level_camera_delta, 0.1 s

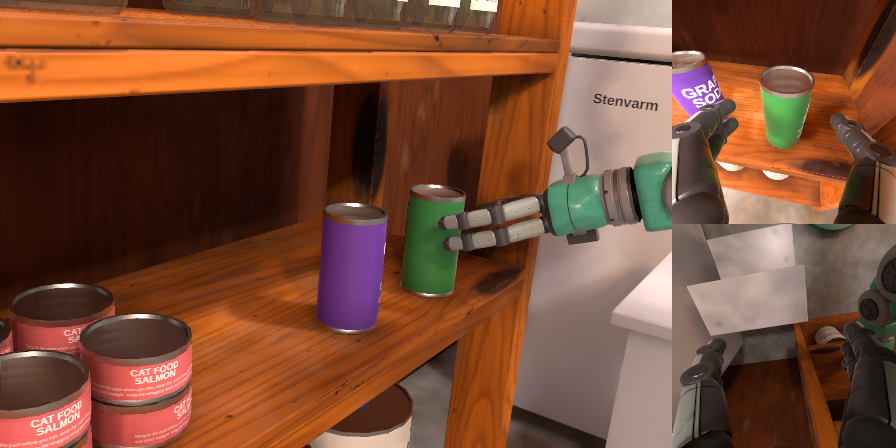R 492 21 856, 0 100 0, -67 0 -75, 126, tips 0 -75 146, 12 74 147, -12 74 147. L 172 214 798, -84 34 43, 46 0 89, 105, tips 0 62 145, 12 -60 147, -12 -60 147. Camera 830, 2 28 96, 100 -7 0

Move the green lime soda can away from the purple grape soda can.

R500500500 L477508514501501500501t500500500i500500500m500500500
